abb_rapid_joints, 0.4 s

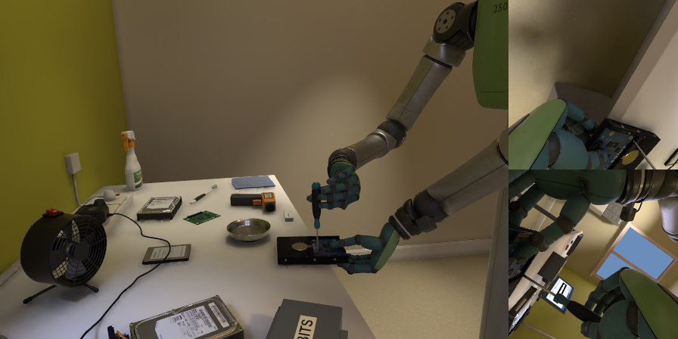R joints 16 25 -39 90 -66 22 8, 575 -13 136, 94 34 -9, -34 94 2, 13, tips 13 30 126, 21 58 124, 3 58 123, -12 66 122, -27 70 109. L joints 63 15 -126 87 -9 -52 -80, 527 -25 4, 84 -54 -6, -4 -18 98, 10, tips 16 -30 126, 22 -57 124, 5 -54 121, -12 -53 120, -28 -62 109. Camera 878 607 373, -25 -94 -24, -96 27 -4
T_ROB_R: MoveAbsJ [16.2,24.6,-39.2,90.3,-65.7,21.8,7.8], vmax, fine, tool0;
T_ROB_R: g_MoveTo 12.8;
T_ROB_R: Set_thumb [12.9,30.2,125.7];
T_ROB_R: Set_index [21.2,58.0,124.3];
T_ROB_R: Set_middle [3.5,57.9,123.4];
T_ROB_R: Set_ring [-12.3,65.7,121.5];
T_ROB_R: Set_little [-27.1,69.6,109.4];
T_ROB_L: MoveAbsJ [62.7,14.7,-125.8,87.4,-8.6,-51.5,-79.9], vmax, fine, tool0;
T_ROB_L: g_MoveTo 10.0;
T_ROB_L: Set_thumb [16.3,-30.4,126.0];
T_ROB_L: Set_index [22.2,-56.7,124.0];
T_ROB_L: Set_middle [4.7,-54.2,121.1];
T_ROB_L: Set_ring [-12.4,-52.8,119.8];
T_ROB_L: Set_little [-27.6,-62.0,109.0];

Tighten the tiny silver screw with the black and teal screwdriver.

T_ROB_R: MoveAbsJ [23.0,28.4,-61.1,96.6,-62.0,-19.4,11.0], vmax, fine, tool0;
T_ROB_R: g_MoveTo 0.0;
T_ROB_R: Set_thumb [16.7,58.8,115.5];
T_ROB_R: Set_index [20.4,45.7,119.5];
T_ROB_R: Set_middle [4.5,46.7,118.0];
T_ROB_R: Set_ring [-12.3,65.3,122.3];
T_ROB_R: Set_little [-27.0,69.7,109.4];
T_ROB_L: MoveAbsJ [62.6,14.6,-125.9,87.2,-8.5,-51.6,-80.0], vmax, fine, tool0;
T_ROB_L: g_MoveTo 0.0;
T_ROB_L: Set_thumb [17.1,-53.2,119.0];
T_ROB_L: Set_index [21.1,-47.4,120.2];
T_ROB_L: Set_middle [4.8,-49.2,118.3];
T_ROB_L: Set_ring [-12.4,-52.6,119.7];
T_ROB_L: Set_little [-27.3,-62.6,108.9];
